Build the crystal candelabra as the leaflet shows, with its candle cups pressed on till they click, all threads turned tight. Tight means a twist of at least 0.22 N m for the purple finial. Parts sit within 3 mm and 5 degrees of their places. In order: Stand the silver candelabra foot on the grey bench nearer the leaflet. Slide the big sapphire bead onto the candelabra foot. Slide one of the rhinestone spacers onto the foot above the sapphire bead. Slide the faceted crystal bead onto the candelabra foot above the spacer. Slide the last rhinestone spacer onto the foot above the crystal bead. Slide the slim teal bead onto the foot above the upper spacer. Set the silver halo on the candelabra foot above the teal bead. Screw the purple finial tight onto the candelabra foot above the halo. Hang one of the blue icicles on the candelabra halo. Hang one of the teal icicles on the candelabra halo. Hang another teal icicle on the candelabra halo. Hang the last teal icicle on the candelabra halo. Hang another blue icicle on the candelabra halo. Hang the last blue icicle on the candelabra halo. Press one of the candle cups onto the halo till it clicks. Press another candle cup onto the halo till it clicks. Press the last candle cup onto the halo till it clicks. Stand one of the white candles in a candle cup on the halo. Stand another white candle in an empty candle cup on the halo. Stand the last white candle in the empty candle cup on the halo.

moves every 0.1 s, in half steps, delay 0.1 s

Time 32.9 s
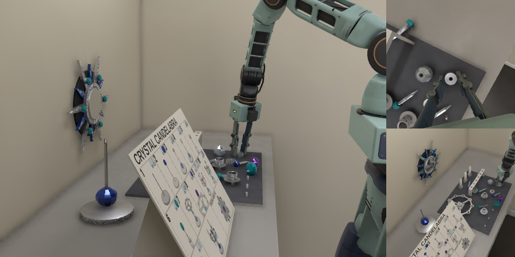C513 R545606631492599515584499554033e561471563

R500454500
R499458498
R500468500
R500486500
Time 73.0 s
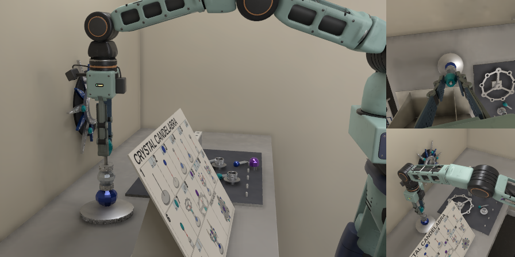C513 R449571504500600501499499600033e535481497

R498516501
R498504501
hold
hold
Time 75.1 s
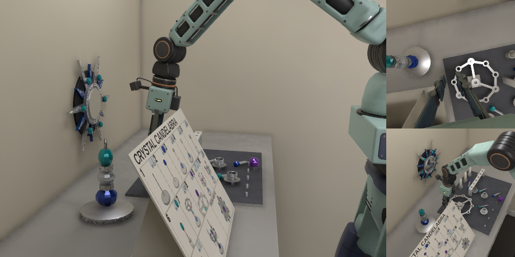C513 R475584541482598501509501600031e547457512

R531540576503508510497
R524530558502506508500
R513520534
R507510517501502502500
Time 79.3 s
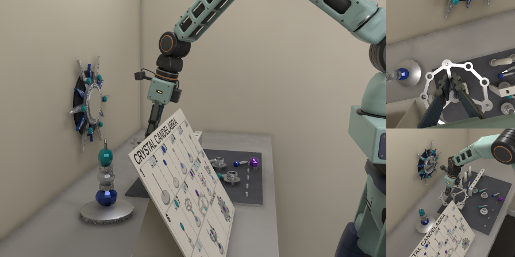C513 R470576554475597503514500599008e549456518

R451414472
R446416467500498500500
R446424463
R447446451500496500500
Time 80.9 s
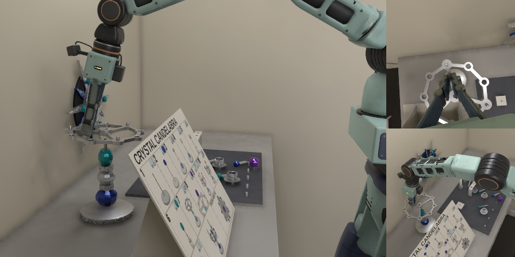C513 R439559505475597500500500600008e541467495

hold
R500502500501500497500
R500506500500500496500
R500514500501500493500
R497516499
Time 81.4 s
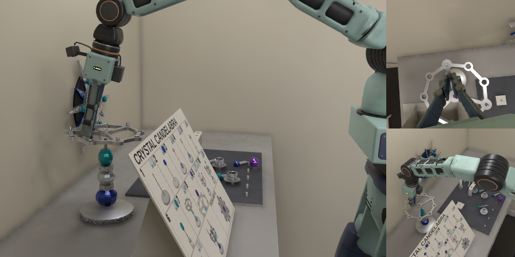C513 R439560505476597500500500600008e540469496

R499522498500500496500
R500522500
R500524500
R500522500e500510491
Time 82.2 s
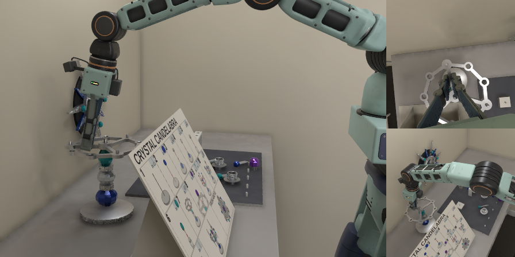C513 R439568505479598500500500600008e537475495

R500500500
hold
R500500500500500500525
hold
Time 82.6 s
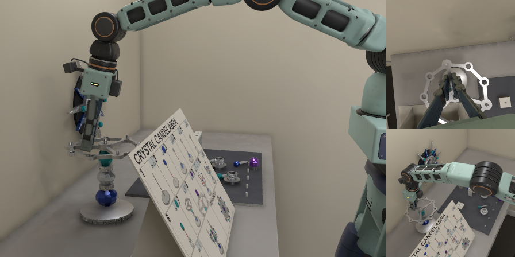C513 R439568505479598500500500600008e537475495

R500498500
R503490501
R505478502
R510456502
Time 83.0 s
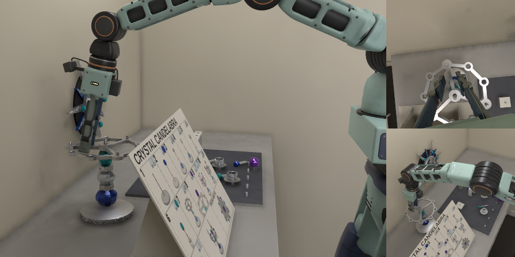C513 R439567505479598500500500600033e538475495

R515436503502498499500
R525434514502494499500
R540446528503488496500
R558468546504484495503
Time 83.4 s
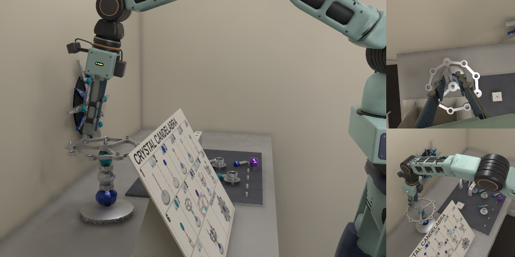C513 R442555506479598501498499600033e542466495

R574486558506482494504
R582496565506480494500
R586498568506478494500
R584500569506480494500
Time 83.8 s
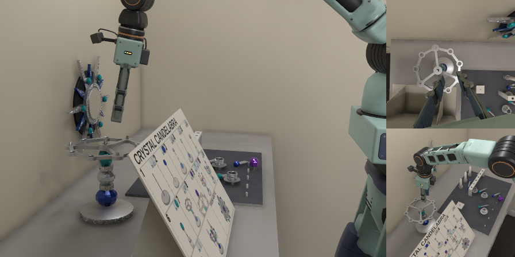C513 R458551518482598502484495599037e551452499

R583500567506482494504
R583500567505482493500
R586500568505482493500
R583500567503484494500
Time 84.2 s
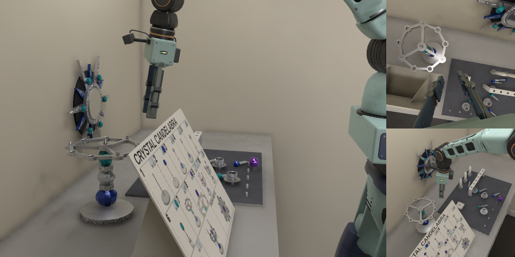C513 R476551533485599503469492595041e561441506

R583500567503484494503
R583500567503486494500e535476520
R583500567503486494500
R583500567503488494500
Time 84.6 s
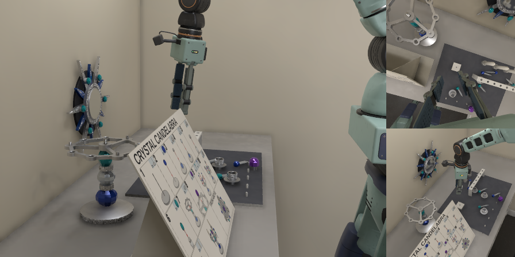C513 R495551548488599504458491590044e570435512

R584500569501488493504
R583500567501488493500
R583504567502488495500
R578518561502488495500
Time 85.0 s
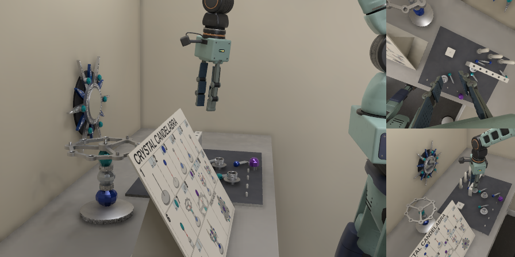C513 R514551562492600504449492585048e578431518

R572534559501488493500
R564556552501486493500
R558574546500484496500
R554580542500484496500
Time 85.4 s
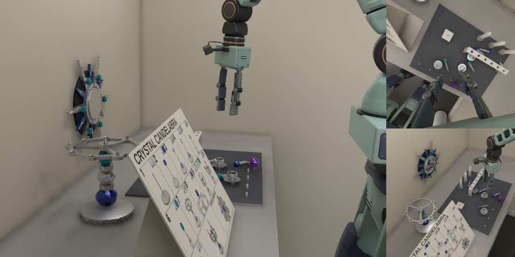C513 R530558575495600503440495580048e580431525

R555582543500484496500
R555582543500484496500
R555582543498484496500
R551578541498484496500
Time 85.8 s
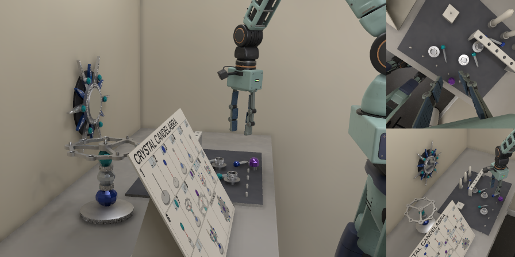C513 R542576584498600502430497572048e575438538

R547570536499486498500
R536554529499490498500e494534544
R524534519500494500500
R509514509502496499500
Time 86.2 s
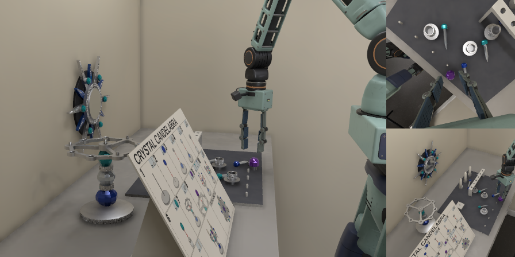C513 R552592592500600500423500564048e574447551

hold
hold
hold
R500516500
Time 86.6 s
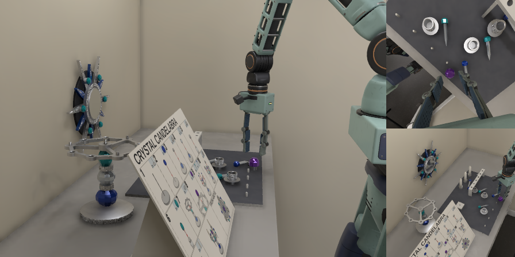C513 R554594593501600501422500562048e573448553

R499532498
R501544497
R501548497
R502538499
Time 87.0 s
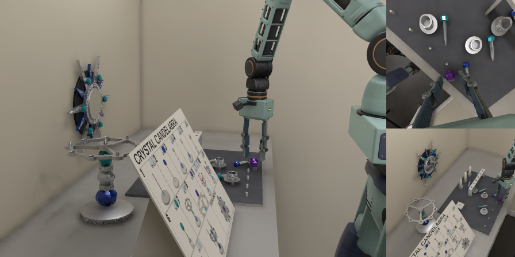C513 R554600593501600501422500562048e571452556

R500524500
R498510501
hold
R500500500
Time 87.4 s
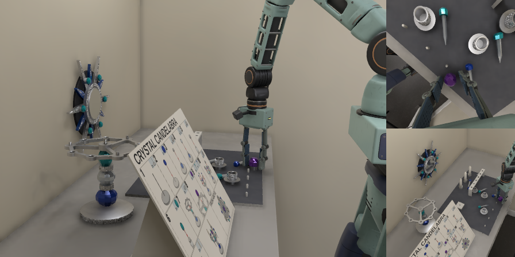C513 R554606593501600501422500562048e570456559

R502500499500500500473
hold
hold
hold
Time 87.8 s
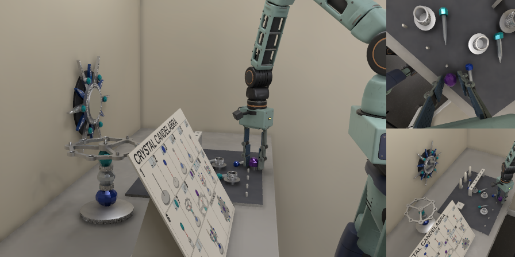C513 R554606593501600501422500562036e570456559

hold
hold
R500498500
R500490500
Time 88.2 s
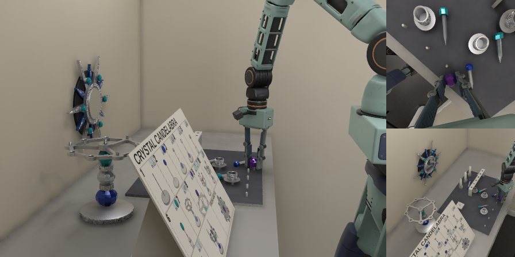C513 R554606593501600501422500562029e570456559

R500480500
R500464500
R500454500
R499458498
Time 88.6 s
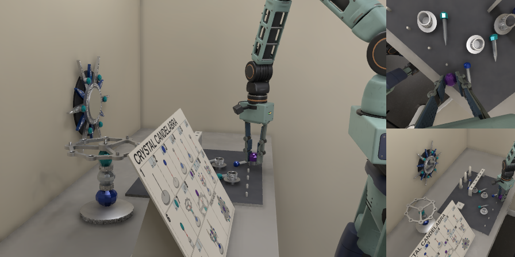C513 R554600593501600501422500562029e571453557

R500470500
R500484500
hold
hold
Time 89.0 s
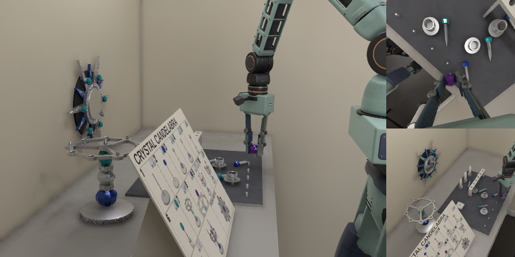C513 R554594593501600501422500563029e574448553

hold
R493490495500496500500
R484476486500488500500
R471456475500478500500
R459440465500472500500
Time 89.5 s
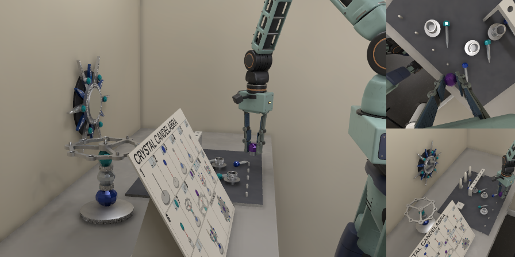C513 R552592591501600501419500559029e574447551

R453430459500466500500e508462446
R452428457498464501500
R451426458497464499500
R451428458499466498500
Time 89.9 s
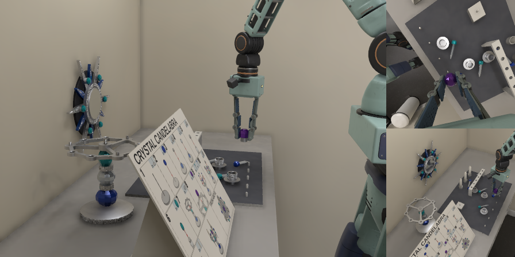C513 R542577583500600501407500538029e577438540

R448426457500464500500
R450426457498464501500
R450428457498464501500
R450432457500464500500
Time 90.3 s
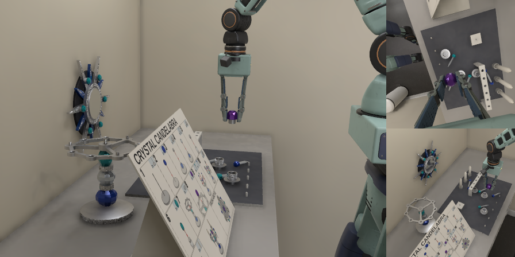C513 R531561574500600501401500511029e581432531

R445446452500464500500
R441464450498466501500
R439484449500466500500
R434496444500464500500
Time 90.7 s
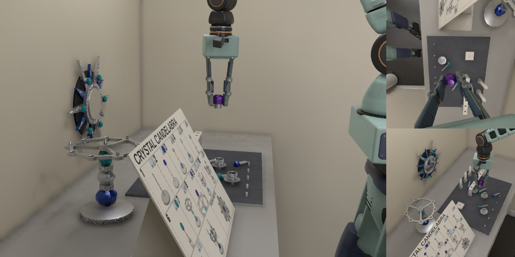C513 R519549563500600501401500484029e583430527

R432500441500464500500
R433500443498464501500
R431500442498464501500
R430500440498464501500
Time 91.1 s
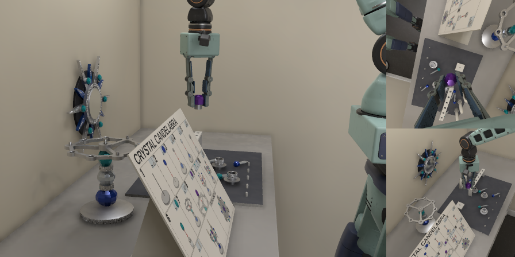C513 R504548551501600500410501457029e575434525

R429500438501466502500
R425500436501464502500e454530482
R425504436498464501500
R425508436498466501500
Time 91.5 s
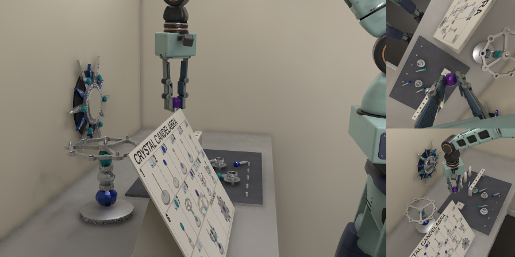C513 R488548537501600501425501434029e565440523

R422512435499466503500
R421516433501464502500
R422518430501464502500
R424520434499466503500
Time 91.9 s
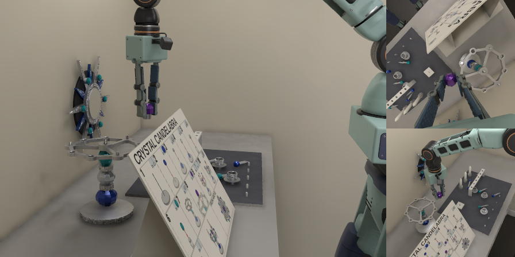C513 R471550522501600500446501416029e553451519

R425518436499468503500
R428518441499470503500
R447512456501478502500
R467506472501488502500
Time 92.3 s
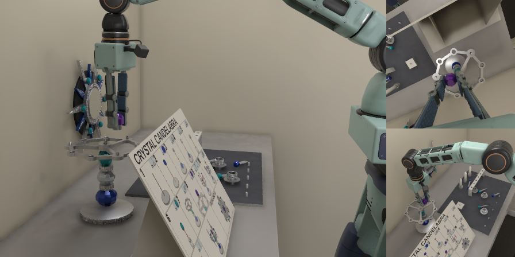C513 R454555508500600500469501405029e540468513

R484502486499494503500
R494500497498498501500
hold
R501500502
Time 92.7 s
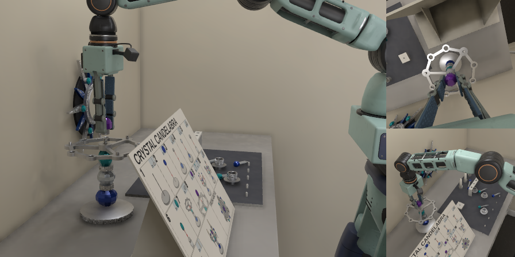C513 R450556504500600500475500403029e537475510

hold
hold
R500504500
R498508501
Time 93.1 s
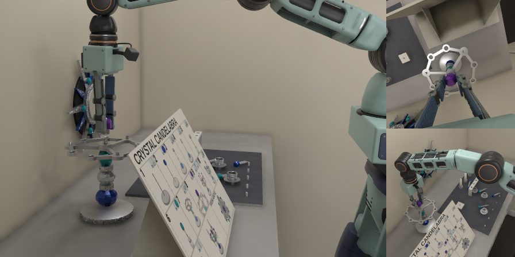C513 R450556504500600500475500403029e537475510

R498512501
R500514500502500499500
R500516500
R500516500
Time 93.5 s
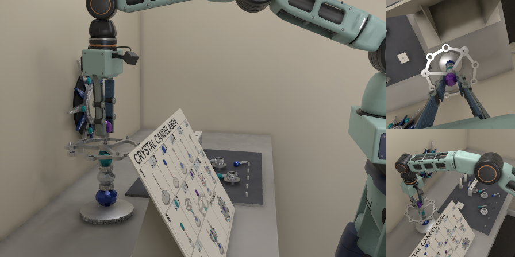C513 R449558505500600501475501403029e536476510

R500512500
R498516501
hold
R498504501
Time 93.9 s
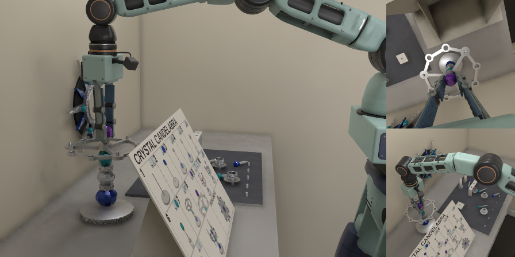C513 R450561504500600501475501403029e536477510

hold
hold
R498504501500544500500
R498504501500590500500
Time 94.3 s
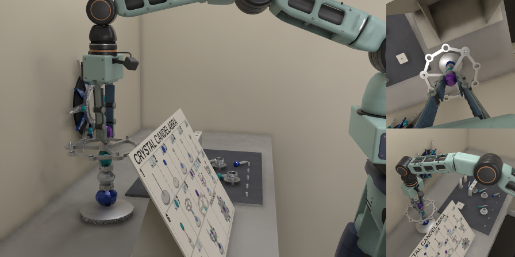C513 R450561504500600501475501403029e536477510

R498504501500606500500
R498504501500610500500
R498504501500610500500
R498504501500610500500
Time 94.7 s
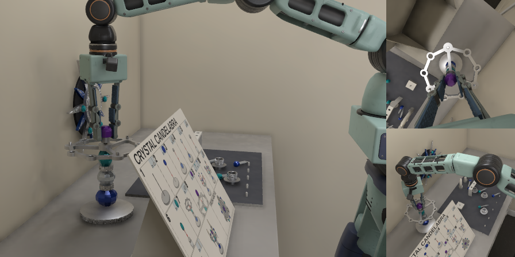C513 R450561504500600501417501444029e536477508

R498504501500606500500
R498504501500606500500
R498504501501608502500
R498506501501610502500
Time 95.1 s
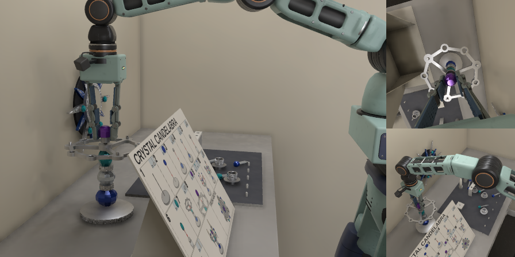C513 R449561504501600500402500522029e536477506

R498506501500606500500
R498506501500606500500
R500506500501610502500
R500506500500608500500
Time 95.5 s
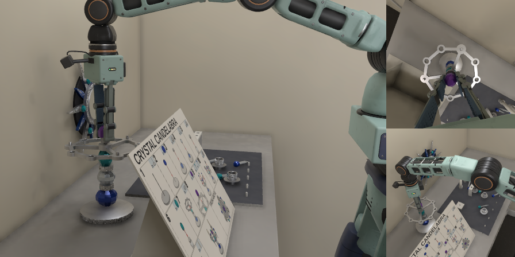C513 R449561504500600500449500586029e536477503

R500506500500608500500e499504478
R500506500502608499500
R500506500502610499500
R500506500500608500500
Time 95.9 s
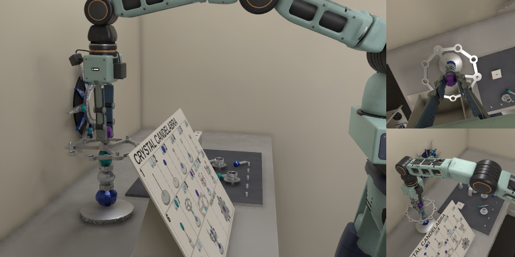C513 R449561505500600500528500596029e536478499

R500506500500606500500
R500506500502606499500
R499506498500610500500
R499506498500608500500
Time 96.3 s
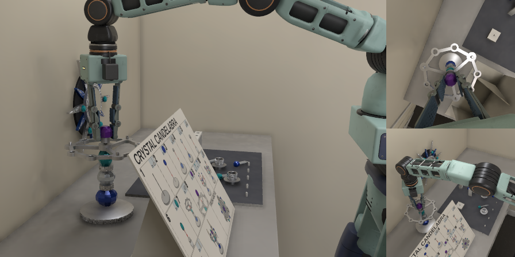C513 R449561505500600500589500545029e536478497

R499506498502608499500
R499506498500608500500
R499506498500610500500
R499506498500608500500
